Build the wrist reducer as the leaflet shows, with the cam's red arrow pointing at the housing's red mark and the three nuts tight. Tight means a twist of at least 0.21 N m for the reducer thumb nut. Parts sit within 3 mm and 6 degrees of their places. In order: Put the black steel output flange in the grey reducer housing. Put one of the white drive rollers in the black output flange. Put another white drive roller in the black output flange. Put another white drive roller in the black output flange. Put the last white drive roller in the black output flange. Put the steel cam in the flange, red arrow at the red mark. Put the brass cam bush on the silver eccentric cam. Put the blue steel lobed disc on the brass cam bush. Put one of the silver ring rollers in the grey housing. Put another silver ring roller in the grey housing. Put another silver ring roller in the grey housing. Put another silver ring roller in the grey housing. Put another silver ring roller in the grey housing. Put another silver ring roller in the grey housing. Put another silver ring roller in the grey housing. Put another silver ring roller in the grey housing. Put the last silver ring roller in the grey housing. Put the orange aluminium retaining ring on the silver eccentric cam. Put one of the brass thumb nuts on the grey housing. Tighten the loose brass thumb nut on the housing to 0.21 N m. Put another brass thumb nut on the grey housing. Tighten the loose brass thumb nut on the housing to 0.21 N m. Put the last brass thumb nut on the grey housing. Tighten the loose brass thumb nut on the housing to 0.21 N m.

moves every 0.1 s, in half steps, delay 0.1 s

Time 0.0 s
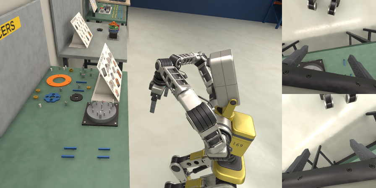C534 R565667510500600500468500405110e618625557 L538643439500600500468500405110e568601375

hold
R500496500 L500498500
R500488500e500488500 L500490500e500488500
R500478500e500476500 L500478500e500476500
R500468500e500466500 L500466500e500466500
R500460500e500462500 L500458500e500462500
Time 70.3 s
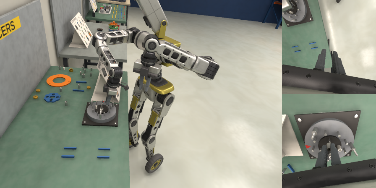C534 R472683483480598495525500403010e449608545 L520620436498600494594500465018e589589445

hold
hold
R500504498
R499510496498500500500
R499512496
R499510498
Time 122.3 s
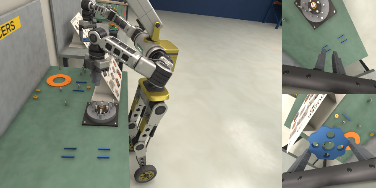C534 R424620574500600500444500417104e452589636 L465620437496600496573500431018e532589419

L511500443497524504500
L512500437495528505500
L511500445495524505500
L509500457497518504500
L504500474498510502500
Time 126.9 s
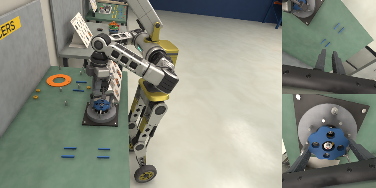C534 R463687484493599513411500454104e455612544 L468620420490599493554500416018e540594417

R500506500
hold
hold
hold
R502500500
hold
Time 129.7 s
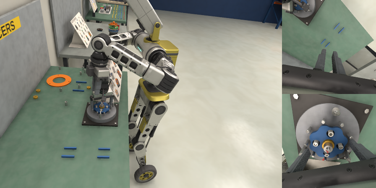C534 R463688484493599513411500454108e455614544 L468620420490599493554500416018e540594417

R461442518502494500500
R432472529502488500500
R413502538502484500500
R403516545502484500500
R407516549502482500500
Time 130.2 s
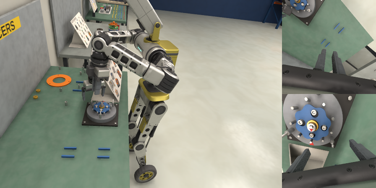C534 R447680491491599514416500445108e449607552 L468620420490599493554500416018e540594417

R415512561502482500500
R423508572502482502500
R434502582500482502500
R447498590500482500500
R457494598502482502500
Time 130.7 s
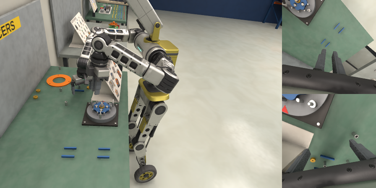C534 R426682509488599513427500432108e440607569 L468620420490599493554500416018e540594417

R465492602502484502500
R467492602502484500500
R467494600502484500500
R468498598502484500500
R471508588502484500500e507494580
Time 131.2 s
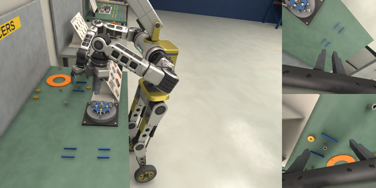C534 R417680536485598511438500421108e436603595 L468620420490599493554500416018e540594417

R479528555502488500500e504504539
R488546522502494500500
R495536503
hold
hold
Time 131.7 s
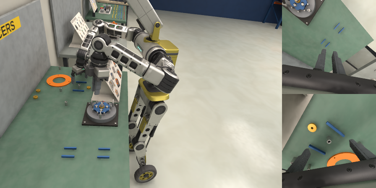C534 R412688546484598511445500417108e436605605 L468620420490599493554500416018e540594417

hold
R495518503500500500460
R493536505500500500460
R493544507500500500460
R491542507500500500465
R493536505
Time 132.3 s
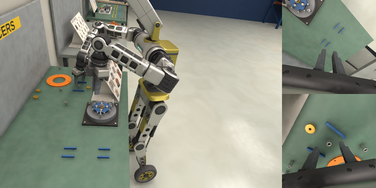C534 R411693547484598511444500417054e436609604 L468620420490599493554500416018e540594417

R495528503
R498516502
hold
R500500500
hold
R500500500500500502468
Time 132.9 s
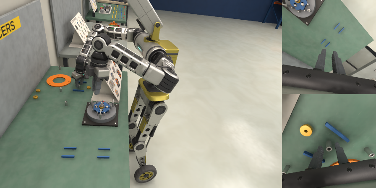C534 R410700548484598511444500417032e436612604 L468620420490599493554500416018e540594417

hold
R500500500500500500500
hold
R500496500
R505472497
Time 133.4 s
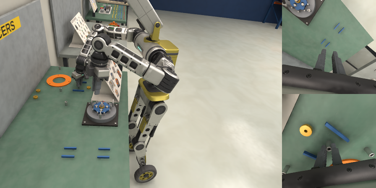C534 R410700548483598511444500417014e436612604 L468620420490599493554500416018e540594417

R508444491
R506428477500496500500
R503426458500494500500
R496430437500490500500
R491434421500486498500
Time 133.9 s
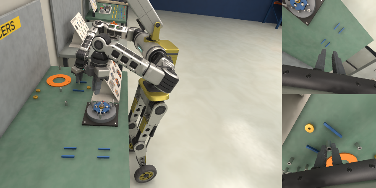C534 R411686543483598510446499416014e436605603 L468620420490599493554500416018e540594417

R488438415500484498500
R486438415500484500500
R486438415500486502500
R490438415500486502500
R496442412500484500500
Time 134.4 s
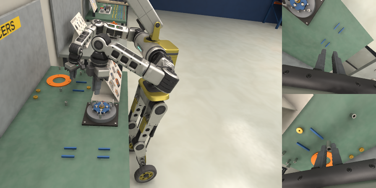C534 R408668521482598508458500409014e437600585 L468620420490599493554500416018e540594417

R507446410500484500500
R525458411500484500500
R545470414500482502500
R564484421500482502500
R574496431500484500500
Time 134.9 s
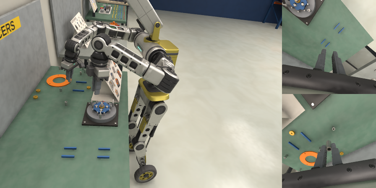C534 R413656497481598506473501404014e443597563 L468620420490599493554500416018e540594417

R586506445500484500500e524490463
R594516461498484500500
R596526481500484500500
R597532500500484498500
R595538516500484498500
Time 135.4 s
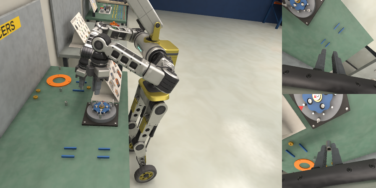C534 R436658485480598503488500401014e449595555 L468620420490599493554500416018e540594417

R593540524500484500500
R593540527500484500500
R593540527500486498500
R585544524500488498500
R574548520500488500500
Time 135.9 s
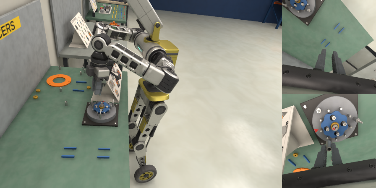C534 R462669490480598500502500400014e448596556 L468620420490599493554500416018e540594417

R547552512500492500500
R519550505
R504532503
hold
hold
